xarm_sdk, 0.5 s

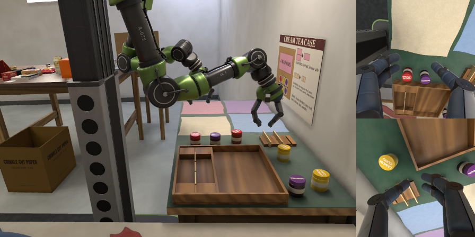R 548 -88 132, -6 1 -100, -96 27 6, 22, tips 0 -20 145, 12 19 147, -12 19 147. L 310 121 163, 0 0 -100, 100 3 0, 61, tips 0 40 145, 12 -39 146, -12 -39 146. Base. Camera 279 -957 487, -6 93 -35, 100 5 -5
right.set_servo_cartesian([548.3, -87.6, 132.3, 176.5, -0.6, -105.6])
right.set_gripper_position(145)
right.move_thumb(0.0, -19.8, 145.3)
right.move_index(11.5, 18.8, 146.7)
right.move_middle(-11.5, 18.8, 146.7)
left.set_servo_cartesian([309.9, 121.2, 163.1, -179.9, 0.1, 91.5])
left.set_gripper_position(413)
left.move_thumb(0.0, 39.7, 145.3)
left.move_index(11.5, -38.7, 146.3)
left.move_middle(-11.5, -38.7, 146.2)
base.move(0.0, 0.0, 0.0)

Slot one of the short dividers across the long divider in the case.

right.set_servo_cartesian([578.9, 9.5, 91.5, 176.1, 0.0, -93.9])
right.set_gripper_position(144)
right.move_thumb(0.0, -20.1, 145.4)
right.move_index(11.5, 18.6, 146.1)
right.move_middle(-11.5, 18.6, 146.1)
left.set_gripper_position(414)
left.move_thumb(0.0, 39.9, 145.2)
left.move_index(11.5, -38.8, 146.1)
left.move_middle(-11.5, -39.1, 146.2)
base.move(0.1, 0.0, 0.0)
